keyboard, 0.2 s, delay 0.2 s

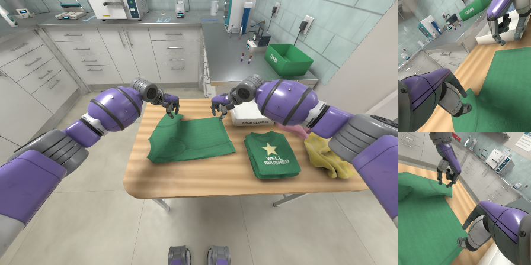R 87 442 451, 0 100 0, -62 0 78, 11, tips 15 28 124, 15 65 125, 6 43 74, -10 40 65. L -124 462 481, 0 100 -1, -48 0 -88, 7, tips 15 -31 124, 15 -63 125, 7 -43 74, -10 -41 66. Base. Head 0 52. Camera 1319, 0 78 62, 100 0 0

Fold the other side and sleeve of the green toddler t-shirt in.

R> d4 f2 w10 e4 x1 thumb 0 -2 1 index 0 1 1 middle 0 0 1 ring 0 0 -2 L> a8 w12 q7
